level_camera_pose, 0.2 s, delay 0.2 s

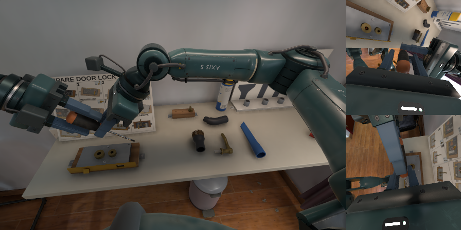R -177 264 253, -67 73 -17, -26 0 97, 22. L -197 244 249, 68 71 19, 69 -70 18, 47. Base. Head -14 41. Camera 441, 0 66 75, 100 0 0
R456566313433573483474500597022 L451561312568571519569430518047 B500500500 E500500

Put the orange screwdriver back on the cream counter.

R456566313433572482474500597000 L448559311568571518569430518048
